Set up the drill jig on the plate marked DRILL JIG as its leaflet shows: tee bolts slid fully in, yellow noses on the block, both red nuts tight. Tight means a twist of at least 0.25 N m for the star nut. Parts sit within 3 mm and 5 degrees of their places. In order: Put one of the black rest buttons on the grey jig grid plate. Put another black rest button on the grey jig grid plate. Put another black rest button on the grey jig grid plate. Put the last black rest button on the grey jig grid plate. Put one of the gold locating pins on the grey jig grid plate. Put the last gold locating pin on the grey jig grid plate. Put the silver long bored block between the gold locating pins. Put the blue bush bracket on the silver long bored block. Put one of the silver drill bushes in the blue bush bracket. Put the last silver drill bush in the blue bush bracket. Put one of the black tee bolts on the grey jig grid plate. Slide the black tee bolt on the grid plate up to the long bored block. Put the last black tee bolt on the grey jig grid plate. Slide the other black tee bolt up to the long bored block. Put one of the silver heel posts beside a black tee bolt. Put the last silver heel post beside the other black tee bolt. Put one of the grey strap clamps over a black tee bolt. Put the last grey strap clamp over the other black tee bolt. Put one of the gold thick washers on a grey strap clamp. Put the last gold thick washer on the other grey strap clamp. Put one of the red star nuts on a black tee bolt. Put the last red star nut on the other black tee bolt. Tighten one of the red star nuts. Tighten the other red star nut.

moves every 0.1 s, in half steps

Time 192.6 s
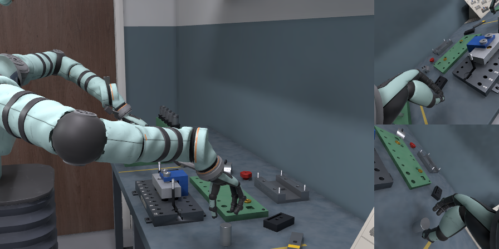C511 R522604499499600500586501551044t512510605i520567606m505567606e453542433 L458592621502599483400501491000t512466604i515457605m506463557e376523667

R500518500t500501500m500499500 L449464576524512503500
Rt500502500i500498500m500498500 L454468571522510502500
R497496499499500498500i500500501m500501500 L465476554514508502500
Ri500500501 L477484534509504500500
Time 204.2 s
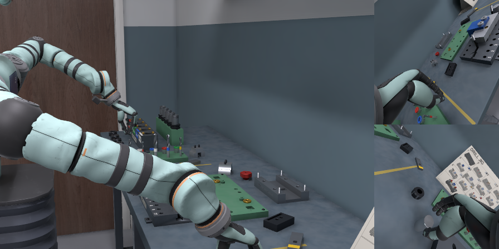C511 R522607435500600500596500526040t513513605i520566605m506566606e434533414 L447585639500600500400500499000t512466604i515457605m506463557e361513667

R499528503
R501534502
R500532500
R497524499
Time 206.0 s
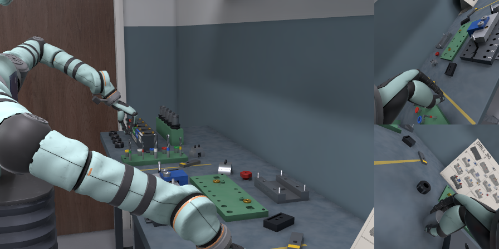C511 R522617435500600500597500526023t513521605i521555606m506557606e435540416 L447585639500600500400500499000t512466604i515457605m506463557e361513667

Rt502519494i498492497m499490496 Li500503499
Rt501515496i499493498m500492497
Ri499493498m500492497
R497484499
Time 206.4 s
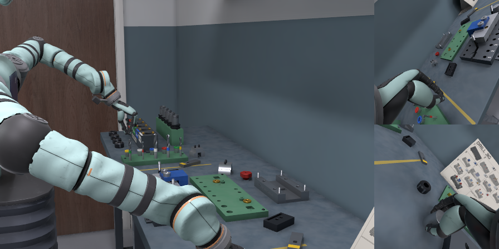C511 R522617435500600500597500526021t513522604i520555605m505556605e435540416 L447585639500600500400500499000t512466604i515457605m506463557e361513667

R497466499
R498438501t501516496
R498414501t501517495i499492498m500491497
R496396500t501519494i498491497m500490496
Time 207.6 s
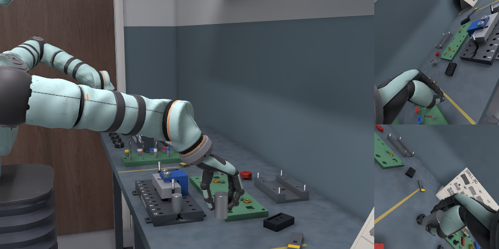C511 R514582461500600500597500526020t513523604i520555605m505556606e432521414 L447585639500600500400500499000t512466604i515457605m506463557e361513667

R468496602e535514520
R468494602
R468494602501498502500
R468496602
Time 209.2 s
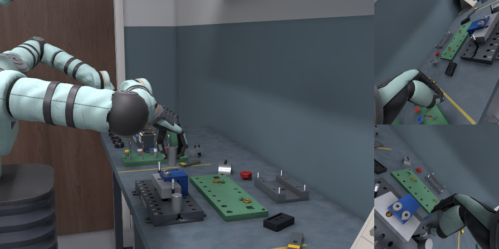C511 R488582553499600499596501526020t513523604i520555605m505556606e468538471 L447585639500600500400500499000t512466604i515457605m506463557e361513667

R467496598
R467494598t501519494
R467496598
R467496598
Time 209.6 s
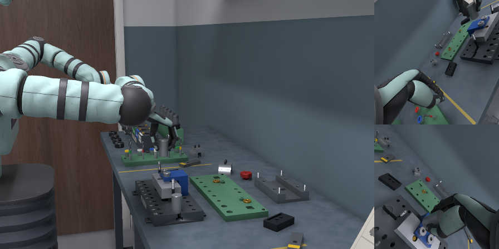C511 R481582576499600499596501526020t513523604i520555605m505556606e467537494 L447585639500600500400500499000t512466604i515457605m506463557e361513667

R469498597
R475520583
R482554557
R490578528
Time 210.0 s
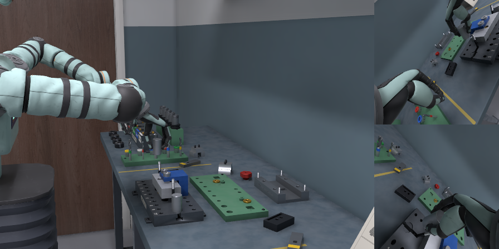C511 R475588594499600499596501526020t513523604i520555605m505556606e460541513 L447585639500600500400500499000t512466604i515457605m506463557e361513667

R497590506
R500580496e485540506
R501558493e490528503
R500534496e492518502
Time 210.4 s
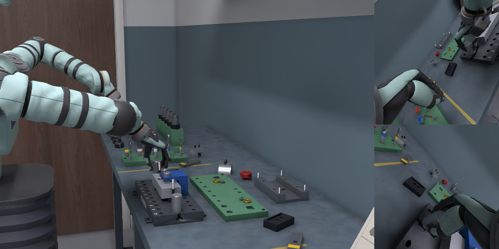C511 R475606595500600499596500526020t513523604i520555605m505556606e456549515 L448585639500600500400500500000t512466604i515457605m506463557e361513667

R498512496
hold
hold
hold
hold
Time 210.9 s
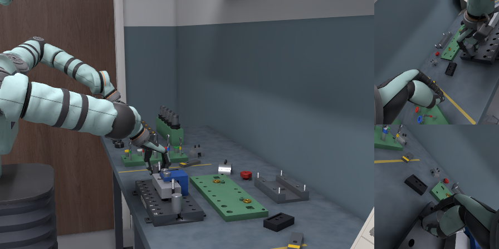C511 R475608595500600500596500527020t513523604i520555605m505556606e456550514 L447585639500600500400500499000t512466604i515457605m506463557e361513667

hold
R499496494
hold
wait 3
R496500497t500519494
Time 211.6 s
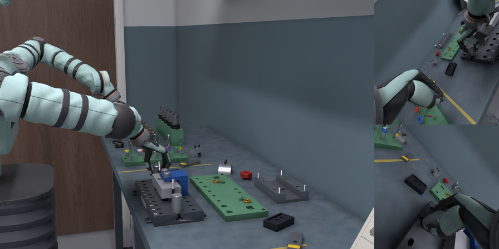C511 R475608595500600500596500527020t513523604i520555605m505556606e456550514 L447585639500600500400500499000t512466604i515457605m506463557e361513667

R496504497
R499504498
R499502498
R496502497
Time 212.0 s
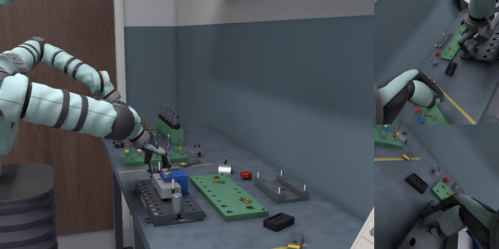C511 R475610595500600500596500527020t512522604i520555605m505556606e456551514 L447585639500600500400500499000t512466604i515457605m506463557e361513667

R496502497
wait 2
R498498496t501515496i499493498m500492497
Rt500505499i500497499m500497499
Rt500499500i500501500m500501500
Rt500499500i500501500m500501500
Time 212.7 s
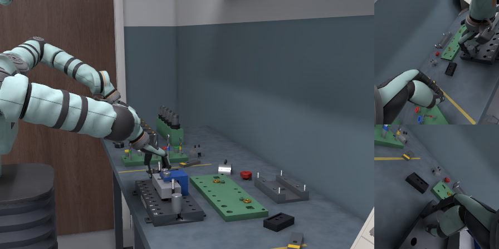C511 R475610595500600500596500527023t512521604i520556605m505558606e456552514 L447585639500600500400500499000t512466604i515457605m506463557e361513667

Rt500498500i500502500m500502500
Rt500498500i500502500m500502500
Rt500494500i500506500m500505500
Ri500506500m500505500
Rt501496500
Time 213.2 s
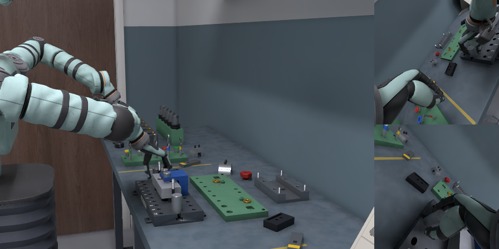C511 R475611595500600500596500527034t512516604i520562605m505563606e456552514 L447585639500600500400500499000t512466604i515457605m506463557e361513667

hold
R499490498t501499500i500502500m500501499
R499470498
R498446496
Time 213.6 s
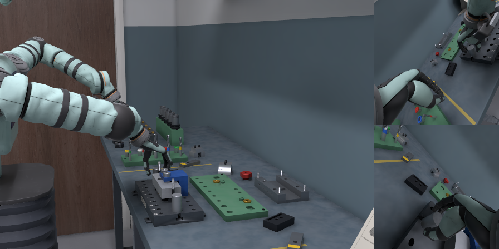C511 R475606595500600500596500526037t513515604i520564605m505564605e456551514 L447585639500600500400500499000t512466604i515457605m506463557e361513667

R499422494499504498500
R507414483499506498500
R523434454500508500500e530462462
R539462428501510502500
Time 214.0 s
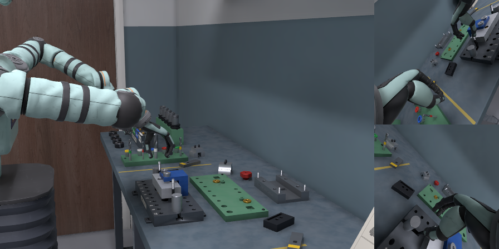C511 R478592588501600500598499522037t513514604i520565605m505564605e461543510 L447585639500600500400500499000t512466604i515457605m506463557e361513667

R550482413500510500500
R551492408498512501500
R550496406498512501500
R549498407498512501500
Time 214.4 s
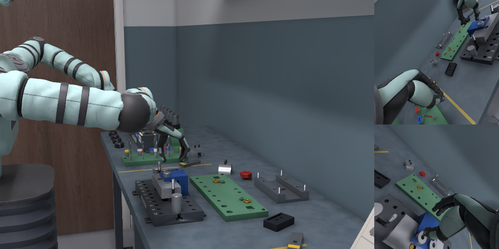C511 R490590569500600500599500513037t513514604i520565605m505564605e467541492 L447585639500600500400500500000t512466604i515457605m506463557e361513667

R550498409498514501500
R550498409500514500500
R551498408500512500500
R551500408499512498500
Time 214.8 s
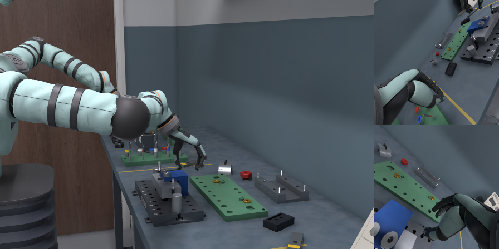C511 R501590549500600500600500504037t513514604i520565605m505564605e468541475 L447585639500600500400500499000t512466604i515457605m506463557e361513667

R551504411499512498500
R544516421498510501500
R528544445498508501500
R514564470500506500500e493528490
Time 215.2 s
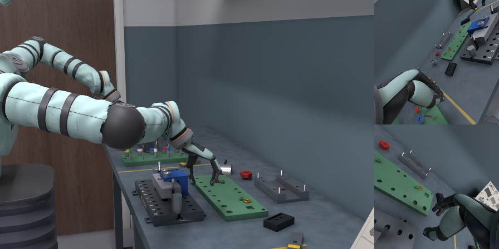C511 R510598534500600500600500497037t513514604i520565605m505564605e466543463 L447585639500600500400500499000t512466604i515457605m506463557e361513667

R503556489
R499536498
R499516498
hold
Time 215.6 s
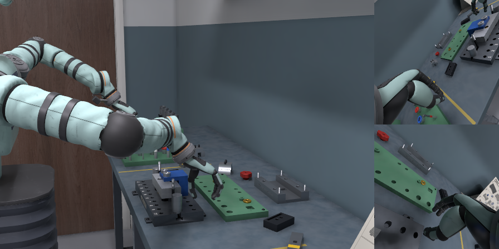C511 R510605534500600500600500496037t513514604i520565605m505564605e465547463 L447585639500600500400500499000t512466604i515457605m506463557e361513667

hold
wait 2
R497498499
R498498501
hold
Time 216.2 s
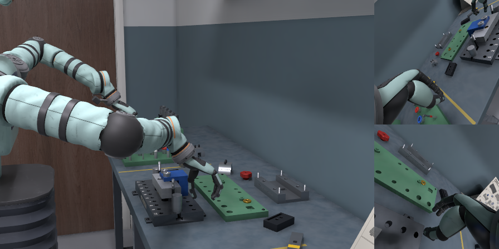C511 R510605534500600500600500496037t513514604i520565605m505564605e465547464 L447585639500600500400500499000t512466604i515457605m506463557e361513667

R497496499
hold
hold
B501501500
B508507500
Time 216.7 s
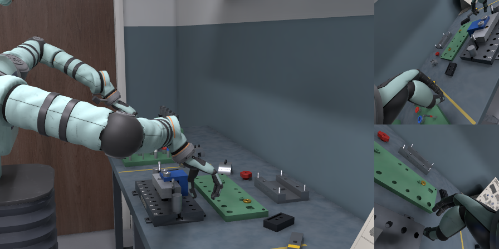C511 R510605534500600500600500496037t513514604i520565605m505564605e465547464 L447584639500600500400500499000t512466604i515457605m506463557e361513667

B520517501
B531526501
B537532501
B538533501
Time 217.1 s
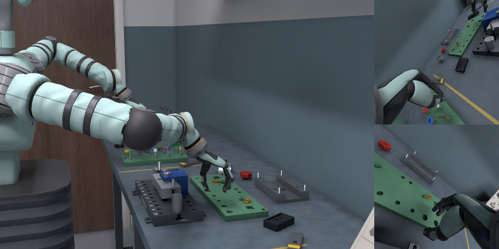C511 R521605550500600500600500496037t513514604i520565605m505564605e475547478 L458585655500600500400500499000t512466604i515457605m506463557e370513680

B535529501
B527522501
B515513500
hold
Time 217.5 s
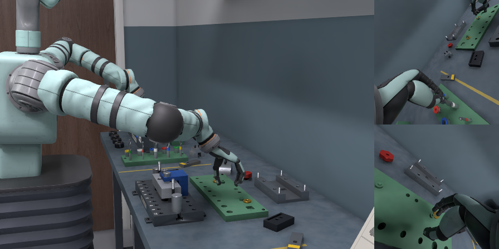C511 R529606562500600499600500496037t513514604i520565605m505564605e483547489 L466585667500600499400500499000t512466604i515457605m506463557e378512693

hold
hold
hold
hold
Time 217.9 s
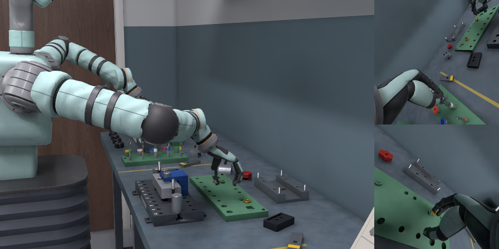C511 R528605560500600500600500496037t513514604i520565605m505564605e483547490 L464584665500600500400500499000t512466604i515457605m506463557e378513693

hold
hold
hold
hold
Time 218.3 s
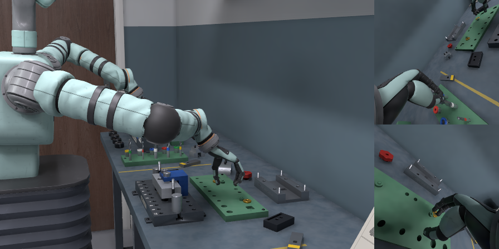C511 R528605561500600500600500496037t513514604i520565605m505564605e483547490 L465585666500600500400500499000t512466604i515457605m506463557e378513693

hold
R511496478500502500500
R526496455500506500500
R538494431500508500500
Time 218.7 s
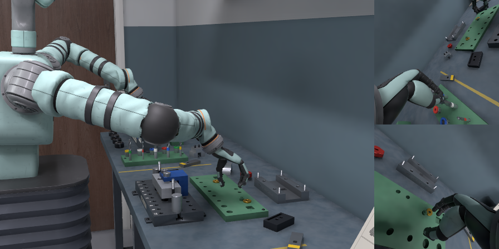C511 R532605554500600500600500493037t513514604i520565605m505564605e483547487 L465585666500600500400500499000t512466604i515457605m506463557e378513693

R544494412500510500500
R549494403500514500500
R550492402500514500500
R551492404500514500500e488486464
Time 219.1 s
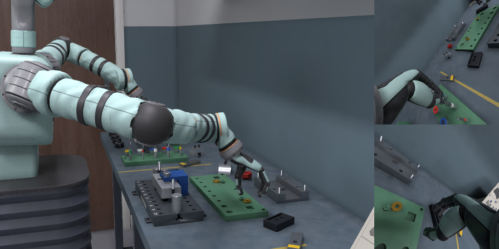C511 R543604533499600500599501484037t513514604i520565605m505564605e480544476 L465585665500600500400500499000t512466604i515457605m506463557e378513693

R552492405499514498500e492482471
R552492405499514498500
R550492404502516499500
R550494404501514497500
